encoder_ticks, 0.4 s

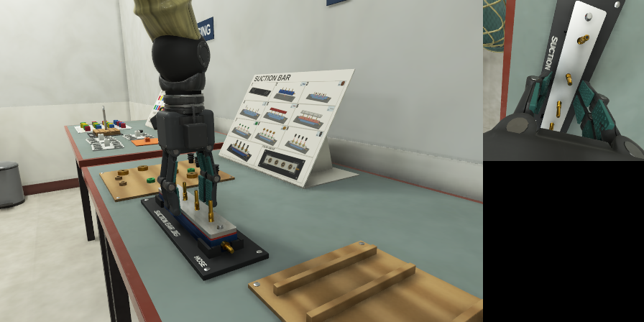R joints 141 12 10 118 -33 -28 125, 650 -208 831, 0 0 -100, 100 -9 0, 52. Torso joints 552. Camera 422 -679 1019, 57 79 -24, 81 -59 -2
3649,2179,2158,3386,1672,1729,3473,52,552

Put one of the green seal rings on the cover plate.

3683,2171,2194,3372,1700,1674,3478,52,552
